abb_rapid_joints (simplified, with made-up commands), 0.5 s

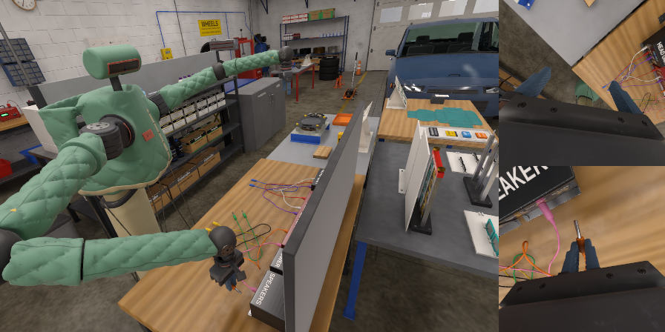R joints 81 84 -105 114 -101 69 -113, 580 -559 74, -1 0 -100, -58 -82 0, 12. L joints 109 58 -98 85 -81 99 -143, 838 492 470, -1 0 -100, 18 -98 0, 110. Torso joints 809. Base. Camera 755 -1054 814, -12 86 -49, 99 8 -10
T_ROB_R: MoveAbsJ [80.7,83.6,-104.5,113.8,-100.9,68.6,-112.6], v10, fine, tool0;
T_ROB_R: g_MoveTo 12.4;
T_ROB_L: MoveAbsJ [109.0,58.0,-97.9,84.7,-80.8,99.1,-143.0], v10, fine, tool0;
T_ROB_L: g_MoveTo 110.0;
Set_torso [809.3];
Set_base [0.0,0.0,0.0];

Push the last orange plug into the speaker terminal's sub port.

T_ROB_R: MoveAbsJ [78.4,80.7,-104.8,108.1,-100.8,65.4,-125.6], v100, fine, tool0;
T_ROB_R: g_MoveTo 0.0;
T_ROB_L: MoveAbsJ [109.1,58.1,-97.8,84.9,-80.7,99.1,-142.9], v10, fine, tool0;
